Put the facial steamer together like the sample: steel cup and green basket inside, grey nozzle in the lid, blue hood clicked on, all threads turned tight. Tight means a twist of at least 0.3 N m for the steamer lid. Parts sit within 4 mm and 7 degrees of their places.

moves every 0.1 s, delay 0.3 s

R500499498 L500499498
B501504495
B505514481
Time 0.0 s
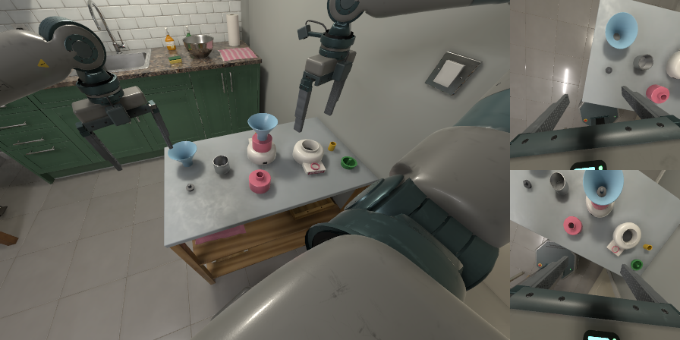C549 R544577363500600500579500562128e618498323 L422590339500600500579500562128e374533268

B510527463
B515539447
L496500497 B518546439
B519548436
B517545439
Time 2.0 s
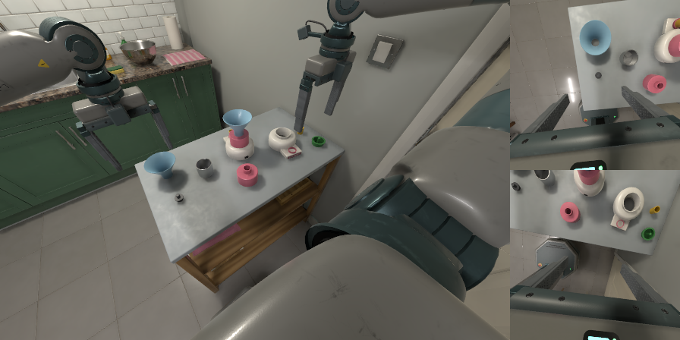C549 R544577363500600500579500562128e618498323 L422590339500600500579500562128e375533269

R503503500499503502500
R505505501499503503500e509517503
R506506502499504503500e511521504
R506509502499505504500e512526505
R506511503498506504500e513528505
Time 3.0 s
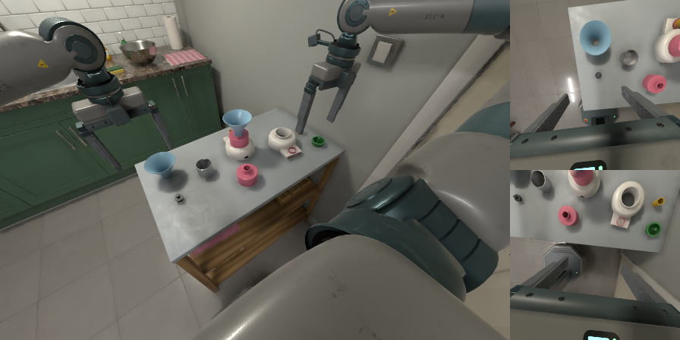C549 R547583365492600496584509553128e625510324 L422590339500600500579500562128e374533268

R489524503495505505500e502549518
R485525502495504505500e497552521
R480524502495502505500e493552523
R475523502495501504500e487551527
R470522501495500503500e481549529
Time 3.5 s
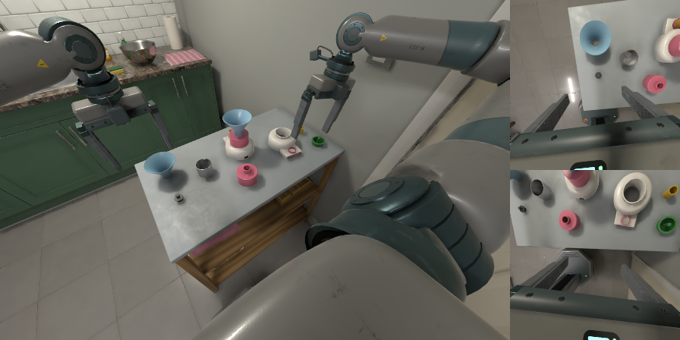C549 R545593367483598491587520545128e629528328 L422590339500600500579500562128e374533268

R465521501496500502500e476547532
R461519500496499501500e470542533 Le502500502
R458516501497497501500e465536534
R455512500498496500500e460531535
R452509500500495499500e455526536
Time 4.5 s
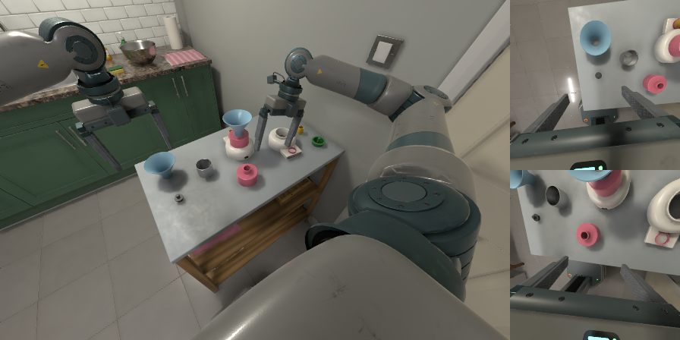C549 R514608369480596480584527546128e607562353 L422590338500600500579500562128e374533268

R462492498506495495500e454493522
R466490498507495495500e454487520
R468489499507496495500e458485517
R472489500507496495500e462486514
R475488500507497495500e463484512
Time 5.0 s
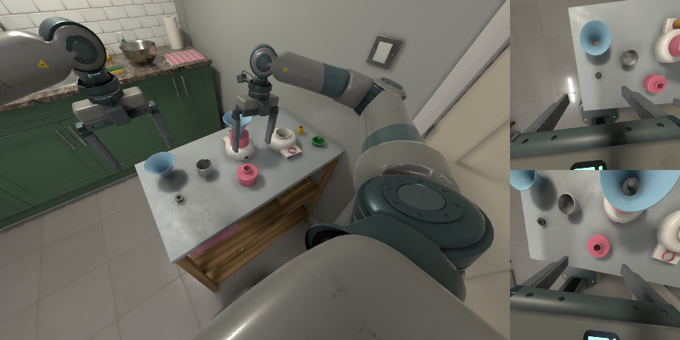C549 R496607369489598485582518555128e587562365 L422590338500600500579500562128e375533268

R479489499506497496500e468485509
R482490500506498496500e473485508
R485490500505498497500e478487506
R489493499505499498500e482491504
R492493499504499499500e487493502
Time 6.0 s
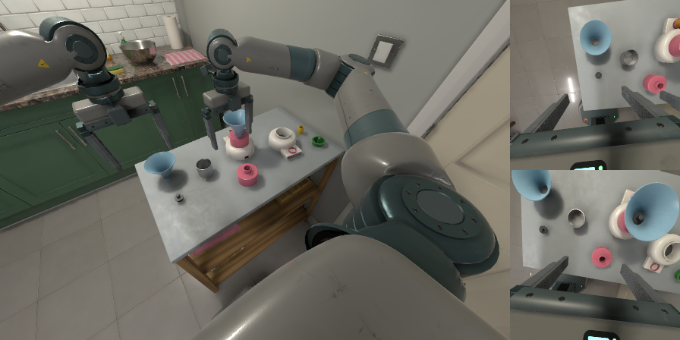C549 R480600370500600500579500562128e564550373 L422590338500600500579500562128e375533268

hold
hold
R500498497
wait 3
R492504500500500499483 L506499490
R483511502500500499467 L512499482
R471520505 L519499472
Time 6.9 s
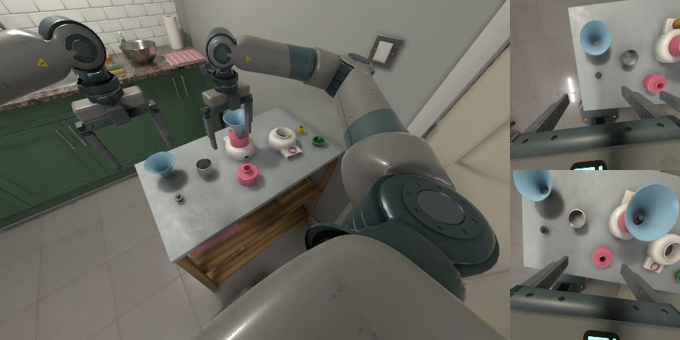C549 R480599369499600500579501562128e563549373 L422589338500600500579500562128e375533268

R463525507 L523499465
R458529508 L527499461
R457531508 L529499460
R458532509 L529499460
R459533509501500501500 L529499460
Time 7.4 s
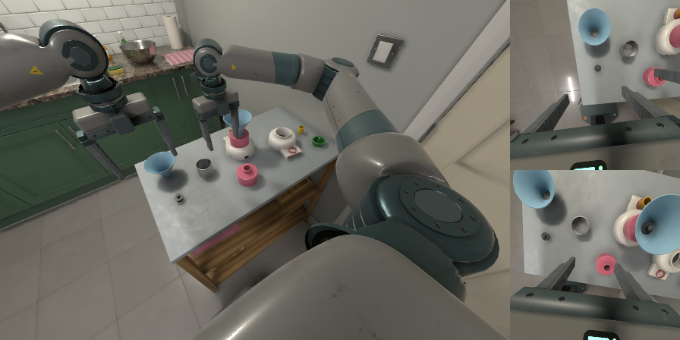C549 R470606372501600499579500562095e555552374 L429590329500600500579500562128e373533266

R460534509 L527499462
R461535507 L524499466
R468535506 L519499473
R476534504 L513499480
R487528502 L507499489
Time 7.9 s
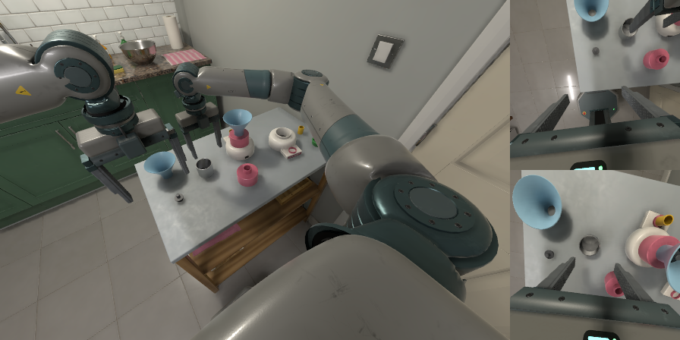C549 R452621376501600499579500562095e538559374 L441590313499600501579500562128e372531265

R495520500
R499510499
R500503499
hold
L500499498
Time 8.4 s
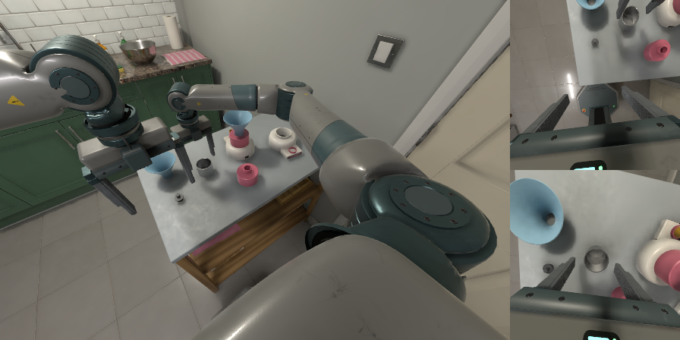C549 R444634378500600500579500562095e529566373 L446590307500600500579500562128e373530265

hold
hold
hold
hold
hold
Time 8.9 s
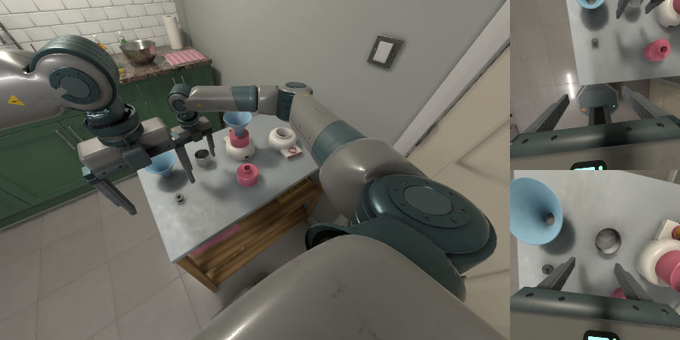C549 R444635378500600500579500562095e529567373 L446589307500600500579500562128e373530265

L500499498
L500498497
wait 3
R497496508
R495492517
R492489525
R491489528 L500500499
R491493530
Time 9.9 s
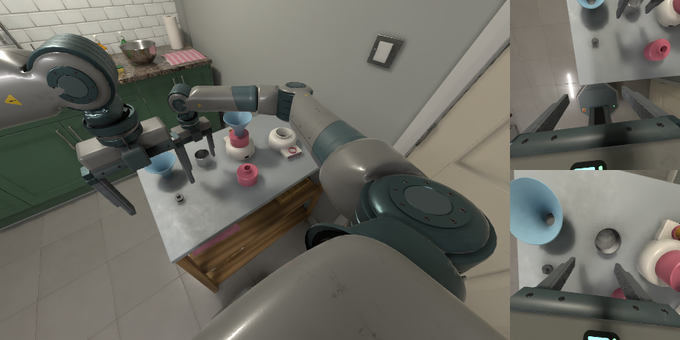C549 R444634379500600500579500562095e529567373 L446589306500600500579500562128e372530265

R491499527
R494505519
R497509509
R499507501
R500504499
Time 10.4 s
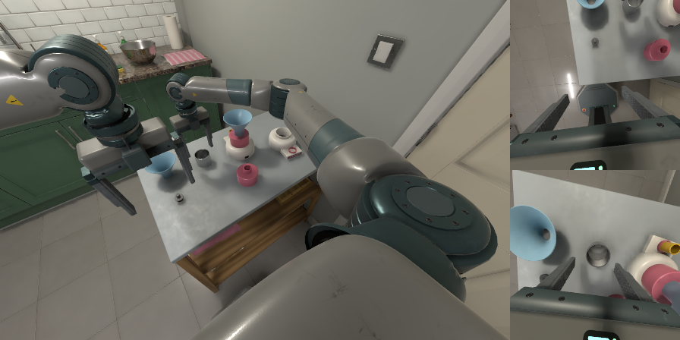C549 R441632391500600499579500562095e524564372 L446589306500600500579500562128e373530265

hold
hold
hold
hold
hold
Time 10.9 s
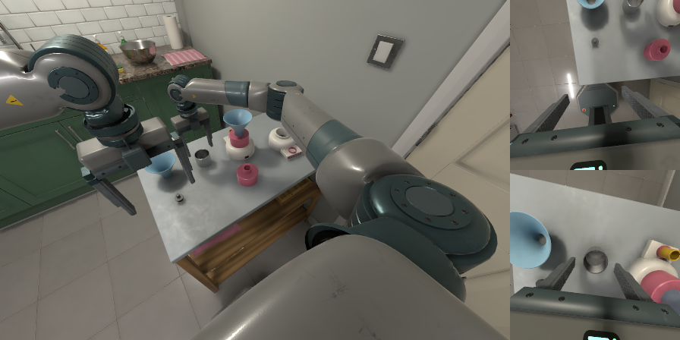C549 R440634394500600500579500562095e522565371 L446589306500600500579500562128e373530265

R501504498
R501510498
R501516498
R501517499
R501514499
R501509499
R500504499
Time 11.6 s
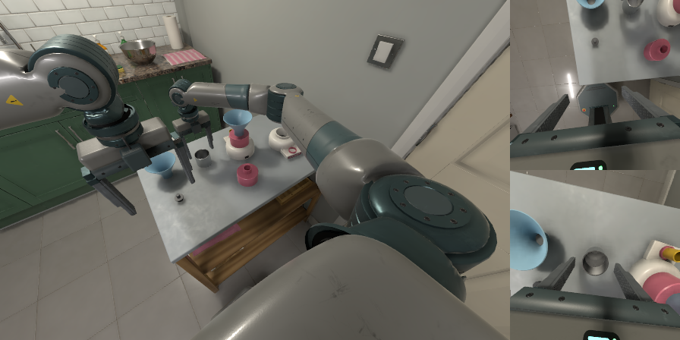C549 R440638393500600500579500562095e522567371 L446589306500600500579500562128e373530265

hold
hold
R500498498500500500468
hold
hold
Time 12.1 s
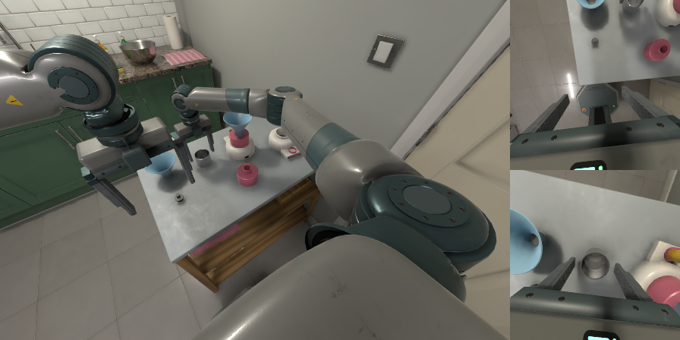C549 R440642394500600500579500562095e522569371 L446589306500600500579500562128e373530265

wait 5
R501498499
hold
hold
hold
R501489498
R504479497500501500500
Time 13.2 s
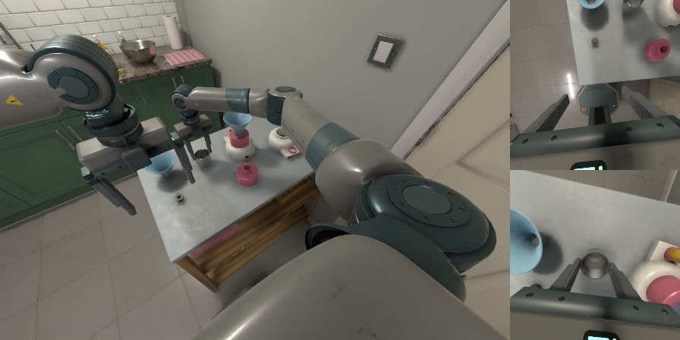C549 R440642393500600500579500562068e522569371 L446589306500600500579500562128e373530265

R513469491500502500500
R525465484500503500500
R539465478500504500500
R550467476500504500500
R559473477499504499500
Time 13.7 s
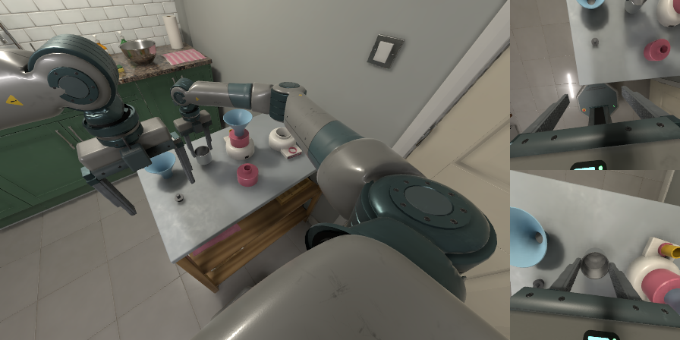C549 R443635392500600500580500560068e525567372 L446589306500600500579500562128e373530265

R563477479499505499500
R565481484499505499500
R566483489499505500500e562488495
R568485496499504500500e563489491 Le499499499
R569487502499505499500
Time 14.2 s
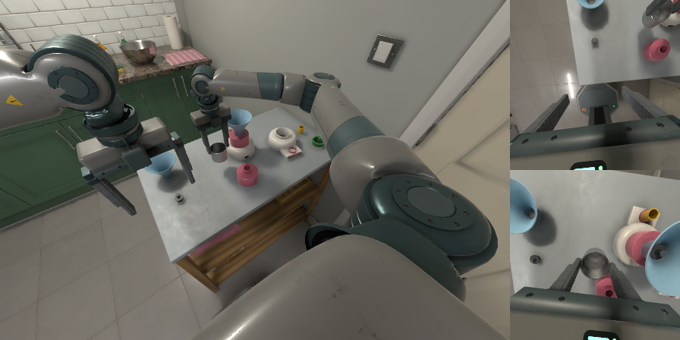C549 R465623383500600501583500555068e547561374 L446589306500600500579500562128e372530265

R568488510499505499500
R566491517500505499500
R562492525500504499500
R559493532500504500500
R555494539500505500500
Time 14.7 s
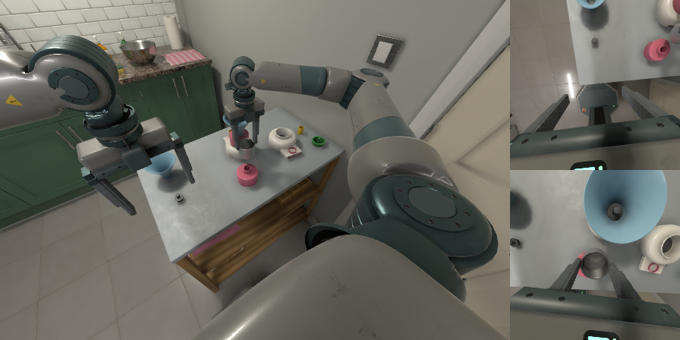C549 R494617384500600500587500549068e575557370 L446589306500600500579500562128e372530265

R551496544500505500500
R546498549501505499500
R542499552501505499500
R536501554501505499500e497497502
R531503554501504500500
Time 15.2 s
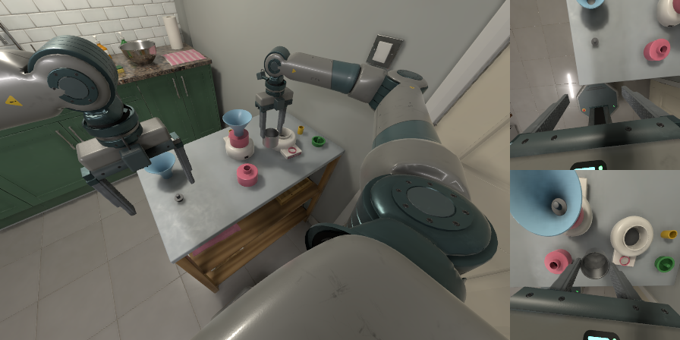C549 R519616400499600499590501543068e594556362 L445589306500600500579500562128e372530265

R523505549501503500500
R517508540502503499500
R509510525
R503511512 L500499498
R500507503
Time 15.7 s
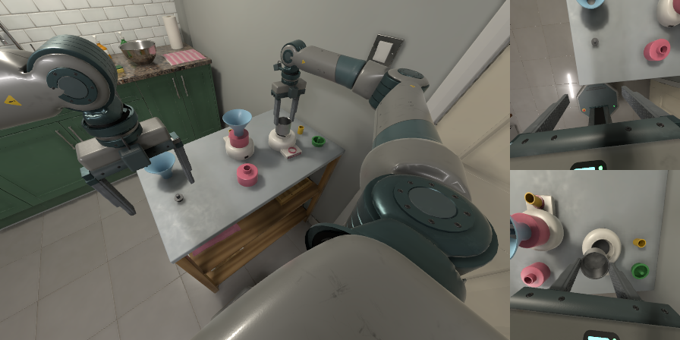C549 R533617423499600498593501537068e594555362 L445589306500600500579500562128e372530264

hold
R499499499
hold
hold
hold
hold
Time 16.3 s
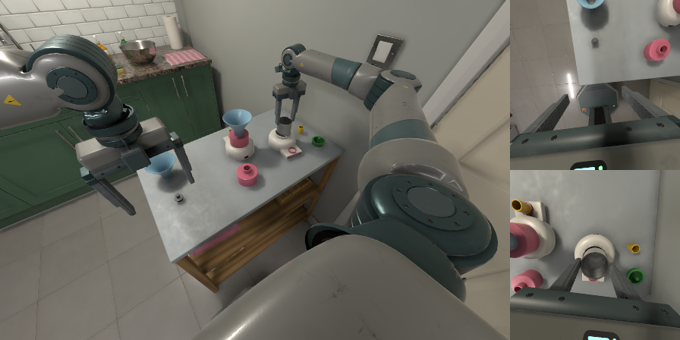C549 R535621428500600500593500536068e591556363 L445589306500600500579500562128e372530264

R500500498
R500502498
R500506498
R500508498
R500511498
R500513498
R500515498
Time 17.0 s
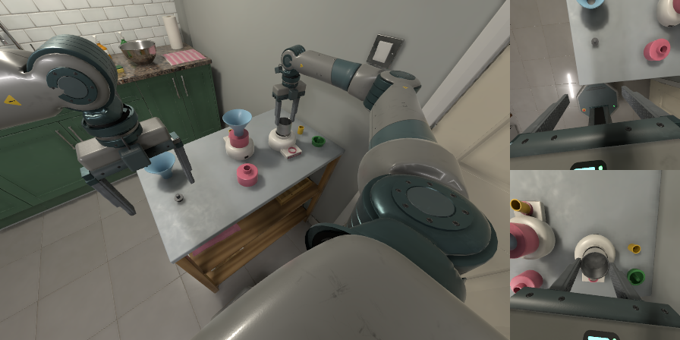C549 R535622428500600500593500536068e591556363 L445589306500600500579500562128e372530264

R499515499
R500515499
R500515499
R500513499
R500509498
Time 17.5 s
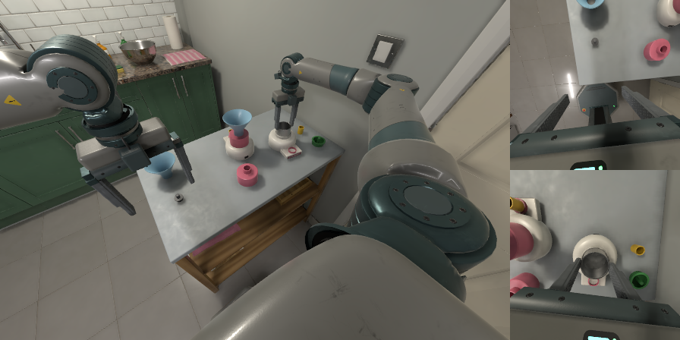C549 R535629428500600500593500536068e591559363 L445589306500600500579500562128e372530264

R500504498
hold
hold
R499499499500500500518
hold
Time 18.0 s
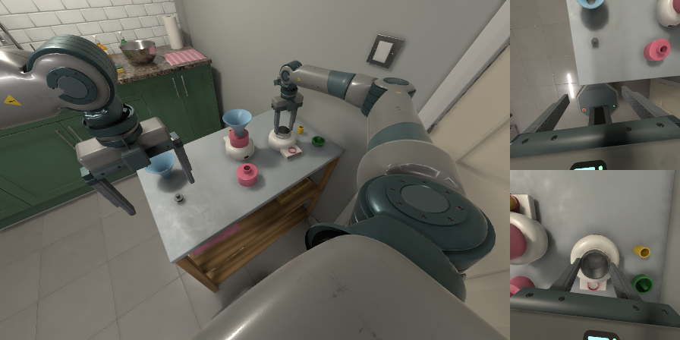C549 R535634428500600500593500536068e591560363 L445589306500600500579500562128e372530264

hold
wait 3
R501496498
R501488498500502500500
R504480498500505500483
R517476499500514500500
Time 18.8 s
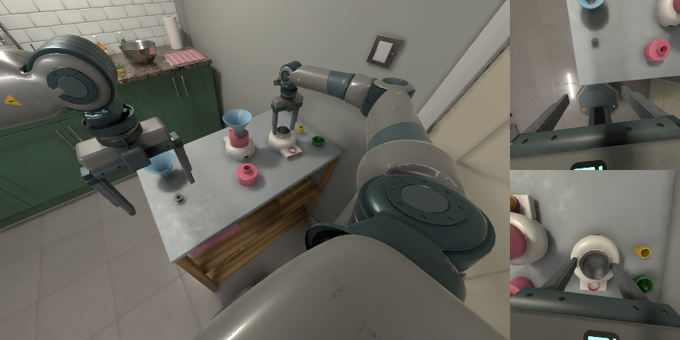C549 R535635428500600500593500536086e591561363 L445589306500600500579500562128e372530264

R534478498500523500469
R550485498500532500500
R560493498500537500483
R565501498500539500500
R565505498500539500500
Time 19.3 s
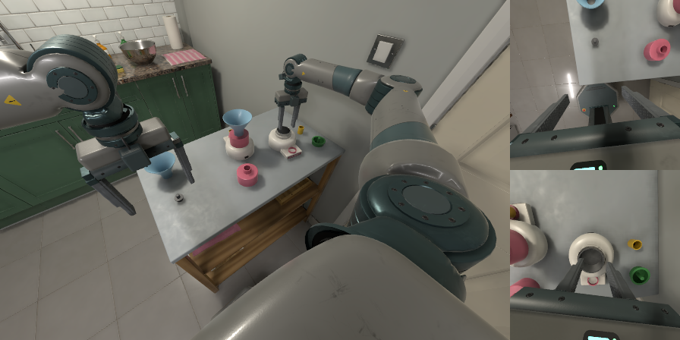C549 R540628428500600500597500523053e595558362 L445589306500600500579500562128e372530264

R563510498500539500500
R560513498500538500500
R550518498500533500500
R536521498500527500500
R520521498500517499500
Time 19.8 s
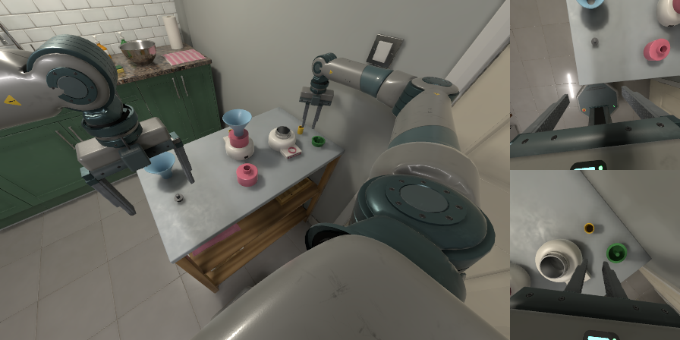C549 R567628428500600500594500466036e608556353 L445589306500600500579500562128e372530264

R508516498
R501509499
R499503499501500500500
hold
hold
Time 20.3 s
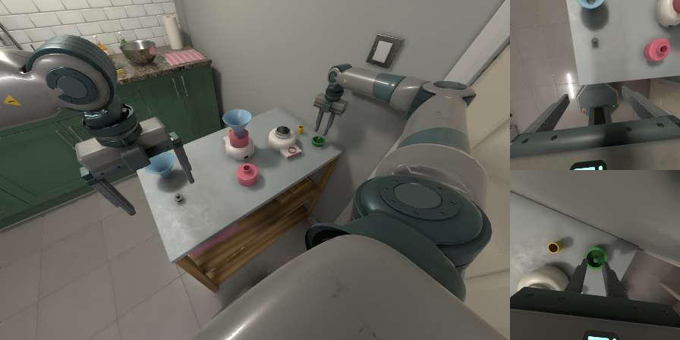C549 R582637427500600499575500434036e613557349 L445589306500600500579500562128e371530264

hold
hold
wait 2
R501505498
R502511498
R502518497
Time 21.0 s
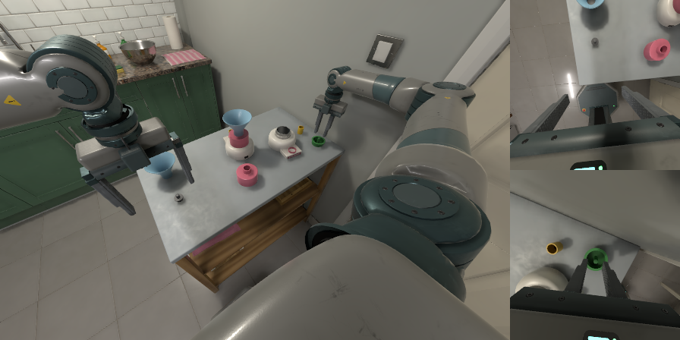C549 R582638427500600500575500434036e613557349 L445589306500600500579500562128e372530264

R501519498
R500515498
R500509499
R500503499
hold
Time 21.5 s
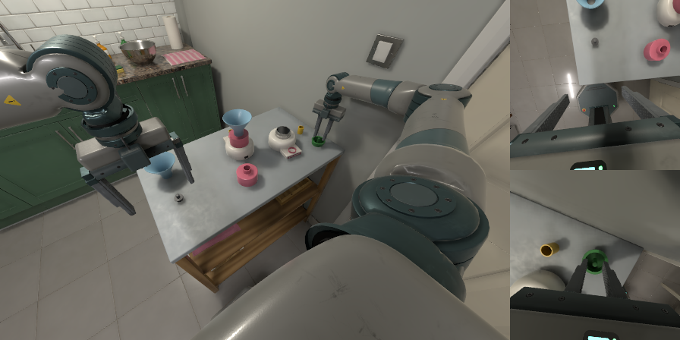C549 R582645427500600500575500434036e613558349 L445589306500600500579500562128e371530264

hold
R500499499500500500473
hold
hold
hold
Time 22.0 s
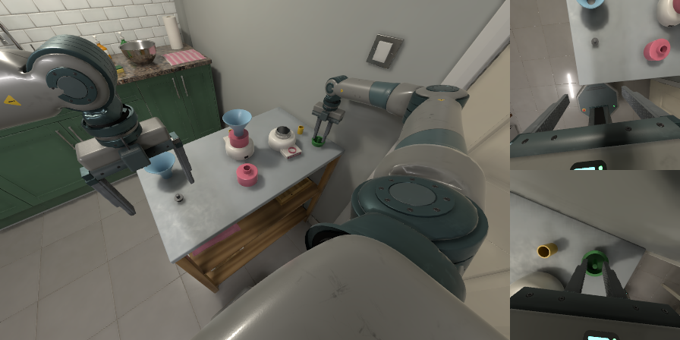C549 R582647427500600500575500434034e612559349 L445589306500600500579500562128e371530264

hold
R500498498500500500497
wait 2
R500489499
R498478499
R493464499
R485455499
R473453499e492491508
R463456499
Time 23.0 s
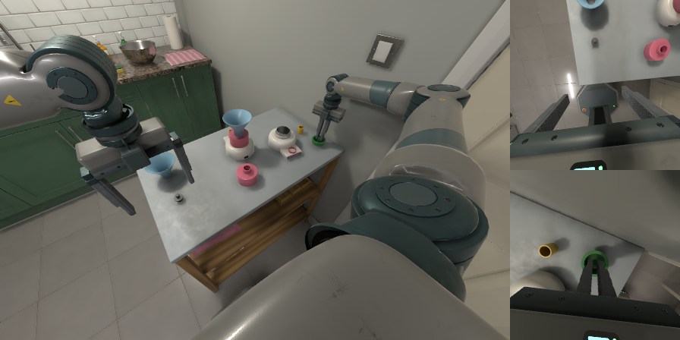C549 R582644427500600500575500434012e613558349 L445589306500600500579500562128e371530264

R454463499
R450469499
R446476499
R444480499
R442486499
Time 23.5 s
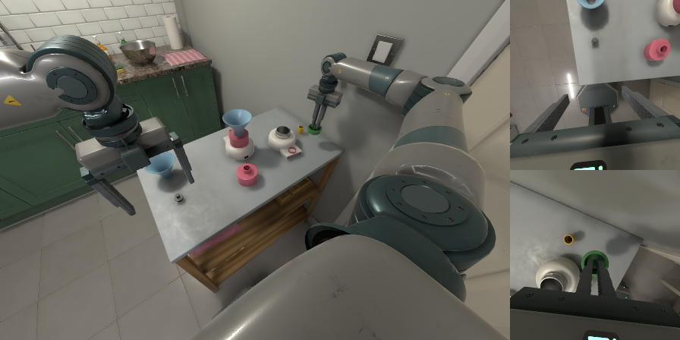C549 R570626427500600500575500434012e610555352 L445589306500600500579500562128e371530264

R442491499
R449500499
R459507499
R474511499
R487512498
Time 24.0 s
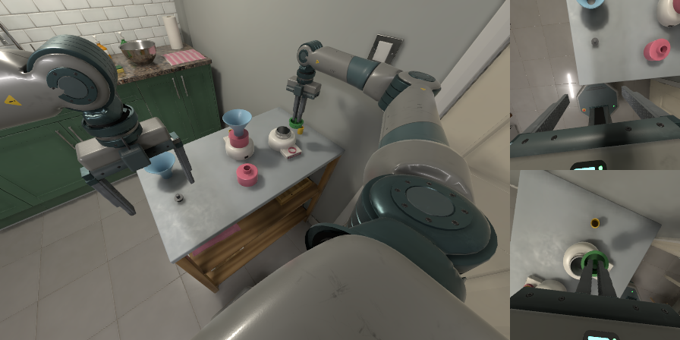C549 R546618428500600500575500434012e598555360 L445589306500600500579500562128e372530264

R497508498
hold
hold
hold
hold
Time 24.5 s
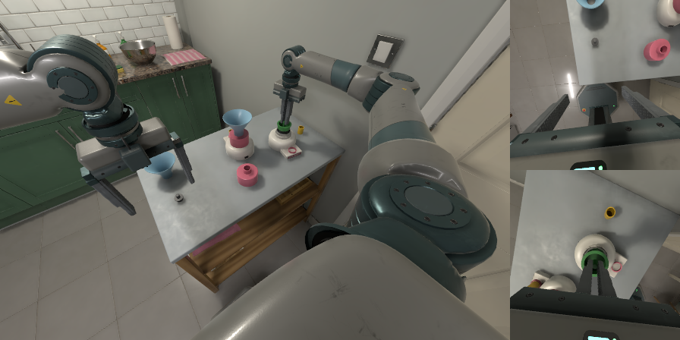C549 R535623428500600499575500434012e591558363 L445589306500600500579500562128e372530264

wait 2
R499501499
R499503499
R499506499
R499507499
R500508498
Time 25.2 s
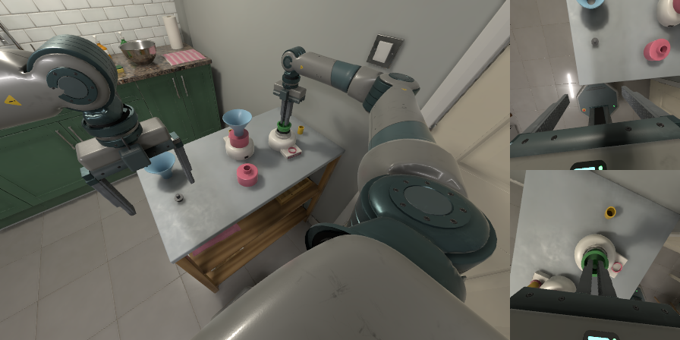C549 R535623428500600500575500434012e591558363 L445589306500600500579500562128e372530264

R500509498
R500509498
R500509499
R499508499
R500507498
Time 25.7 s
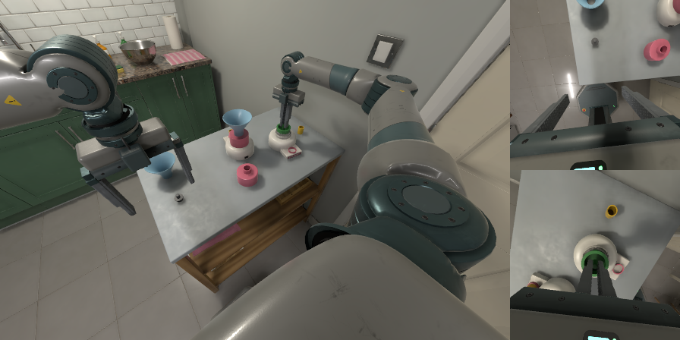C549 R535627428500600500575500434012e591559363 L445589306500600500579500562128e372530264

R500504498
hold
hold
R500500499500500500518
hold
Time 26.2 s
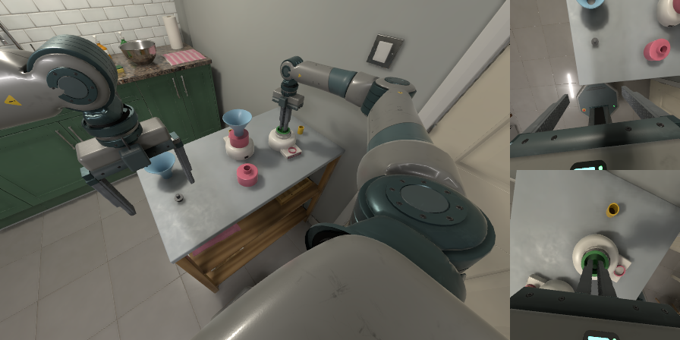C549 R535631428500600500575500434012e591560363 L445589306500600500579500562128e372530264

hold
hold
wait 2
R500493498
R500484498
R498477489501498500522
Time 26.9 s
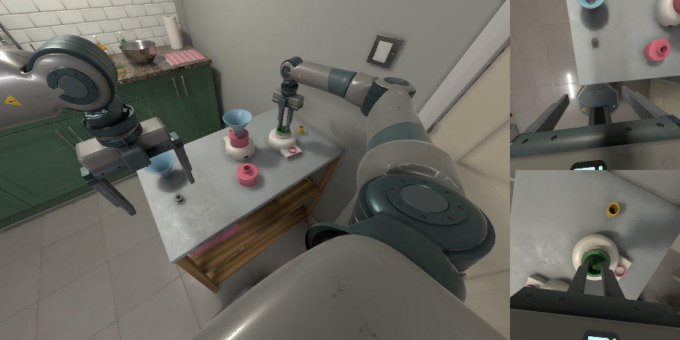C549 R535631428500600500575500434030e591560363 L445589306500600500579500562128e372530264

R494476473500495500500
R490481458500492500532e517490492
R485488449500490500500
R480494445500489500521
R476498444499489500500
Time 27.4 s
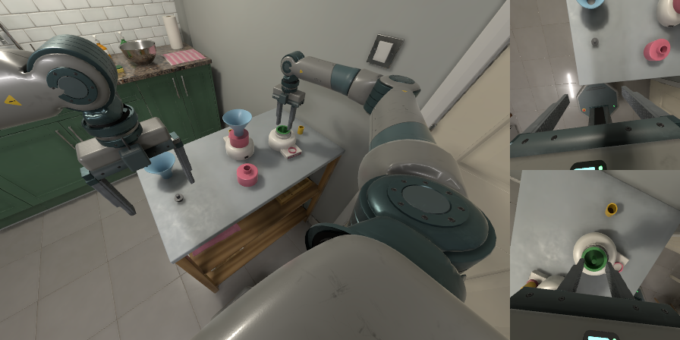C549 R534625425500600500577500436052e593558362 L445589306500600500579500562128e372530264

R473501445499490500522
R470503447499490500500
R467504449499490500500
R464505451499490500500
R461507454499490500500
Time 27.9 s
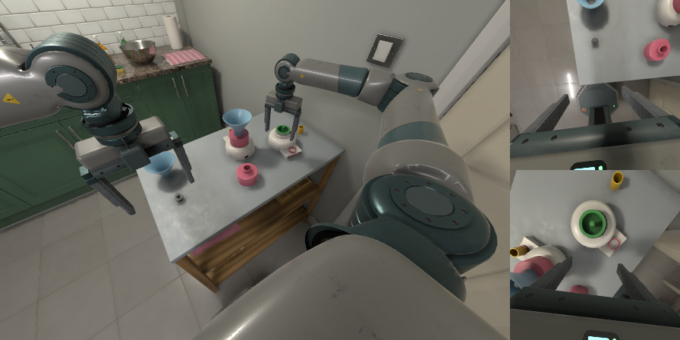C549 R525622403500600501586500449117e599556359 L445589306500600500579500562128e372529265

R459508456499489500500
R457510459499489500500
R455511462499490500500e463509516
R457515468500491500500e461509515
R463518475500492501500
